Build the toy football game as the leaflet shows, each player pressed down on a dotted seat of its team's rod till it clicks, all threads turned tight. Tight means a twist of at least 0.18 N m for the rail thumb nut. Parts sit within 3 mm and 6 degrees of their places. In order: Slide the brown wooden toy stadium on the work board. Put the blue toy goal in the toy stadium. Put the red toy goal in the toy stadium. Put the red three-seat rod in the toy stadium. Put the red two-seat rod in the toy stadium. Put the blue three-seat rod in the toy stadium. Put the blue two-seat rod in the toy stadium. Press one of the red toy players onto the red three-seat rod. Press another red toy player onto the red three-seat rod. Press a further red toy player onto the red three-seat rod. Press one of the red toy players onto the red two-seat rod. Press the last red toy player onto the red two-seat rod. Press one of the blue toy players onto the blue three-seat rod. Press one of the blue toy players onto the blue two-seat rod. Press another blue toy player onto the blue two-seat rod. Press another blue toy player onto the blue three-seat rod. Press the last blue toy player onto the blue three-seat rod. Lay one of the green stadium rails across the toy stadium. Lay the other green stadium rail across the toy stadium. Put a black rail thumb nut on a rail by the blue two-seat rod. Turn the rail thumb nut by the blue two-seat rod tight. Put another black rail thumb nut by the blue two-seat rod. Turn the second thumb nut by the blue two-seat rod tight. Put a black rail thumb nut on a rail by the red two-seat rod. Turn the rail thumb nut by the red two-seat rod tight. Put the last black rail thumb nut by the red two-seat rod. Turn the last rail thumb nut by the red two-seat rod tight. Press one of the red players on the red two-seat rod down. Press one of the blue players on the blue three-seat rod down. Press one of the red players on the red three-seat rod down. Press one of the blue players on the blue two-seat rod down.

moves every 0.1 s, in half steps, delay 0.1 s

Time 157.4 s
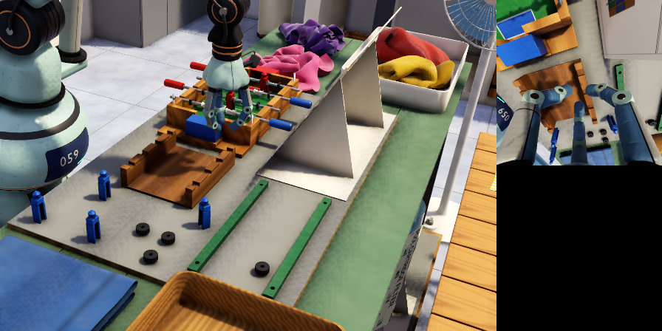C531 R494648534500600500527500404024t500480646i517510647m483510647e432525550

R483502366498568502500
R483508366500564500500
R483514370500556500500
R484522381498546500500
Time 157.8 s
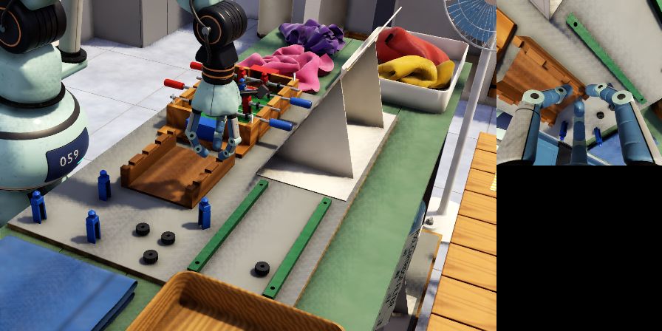C531 R490648506499600501477501403024t500480646i517510647m483510647e434528540

R490532413498532500500
R496538450498518500500
R499526480498508500500
R500510494
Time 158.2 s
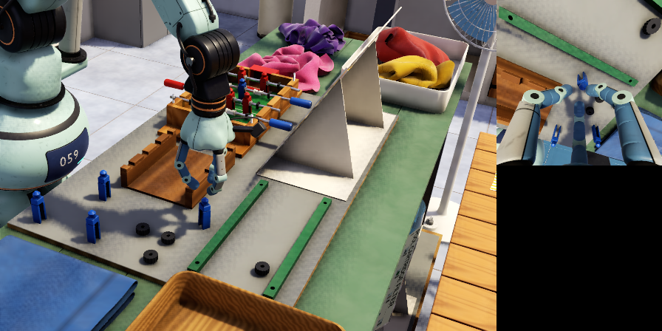C531 R488654486500600501453501412024t500480646i517510647m483510647e438535529

hold
hold
R500512500500498500500
R500524500498496500500
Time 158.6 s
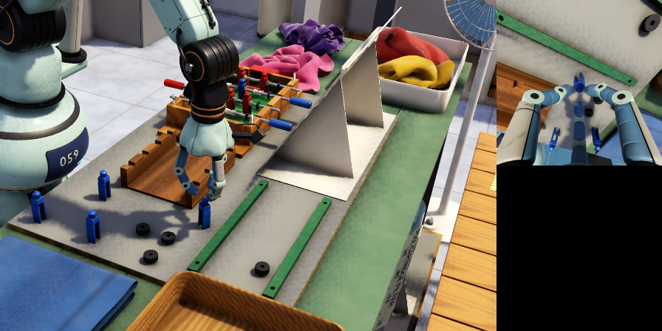C531 R488656486500600500452500412024t500480646i517510647m483510647e439536528

R500528500
R500524502500498500500
R500514500
hold
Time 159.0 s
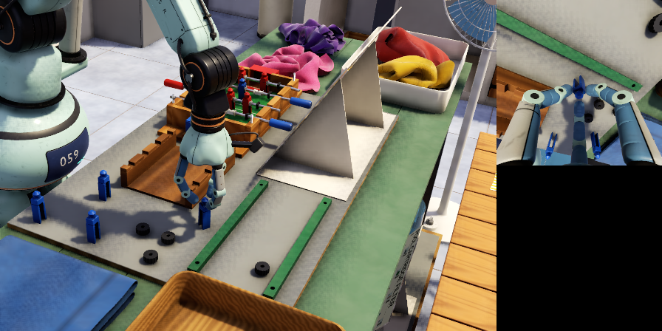C531 R487661486500600500454500411024t500480646i517510647m483510647e440538527

hold
hold
Rt500505500i496497500m505497500
hold
Rt500505500i496497500m505497500
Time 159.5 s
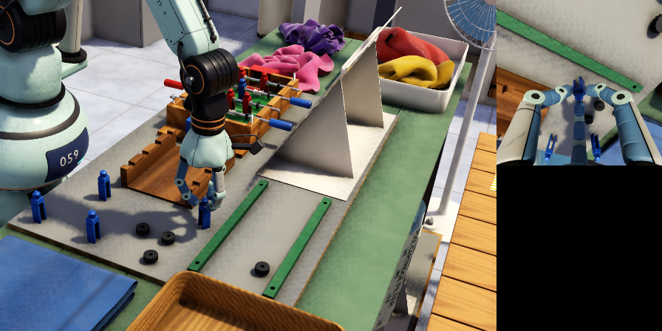C531 R488661486500600500454500411020t500482647i516509647m485509647e440538527

Rt500505500i495498500m505497500
Rt500505500i495498500m505497500
Rt500505500i495498500m501499500
Rt500503499i496498498m505497497
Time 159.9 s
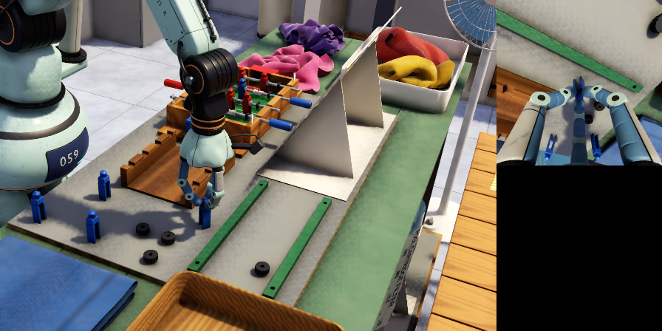C531 R488661486500600500454500411011t500487647i512507647m488507648e440538527

R500502500t500507496i490494494m512493493
Rt500511493i486491490m517490489
Rt500509495i489493493m513492492
hold
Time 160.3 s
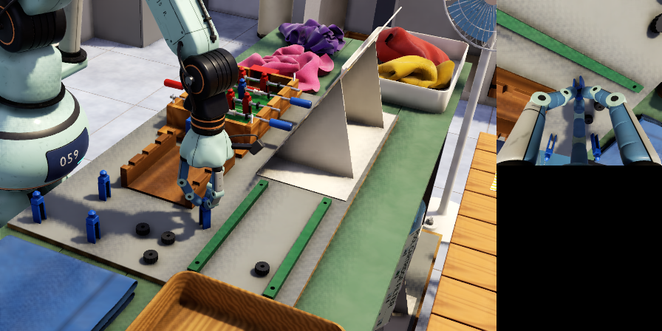C531 R487661486500600500454500411009t500487646i510506646m489506647e440538527

hold
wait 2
R500480502t500509495m514492492
R500458504500494500500t500510495
R501436518500480500500i489493493m515492491
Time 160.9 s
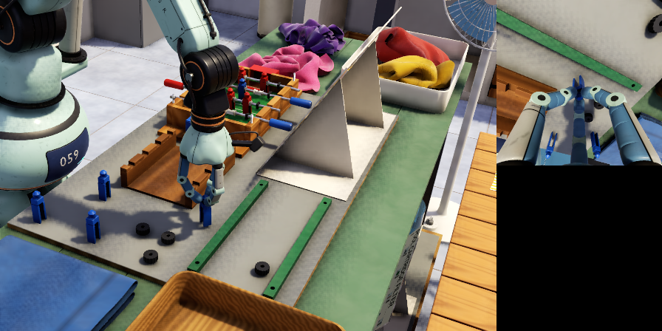C531 R488658486500600500455500411009t500487646i510506646m489506647e440537528

R503424538500466502500
R507428569498450502500t500511494i488493492m516491490
R511444595498438502500t500512494i486492491m517490489
R512464611500430502500
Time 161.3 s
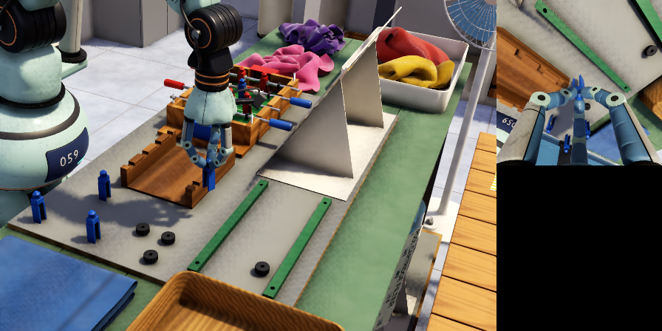C531 R489644497499600498483498401008t500488646i510506646m489506647e433529536

R512478619500420502500
R511490621500416502500m517489489
R511498621500412502500
R513500621500410500500
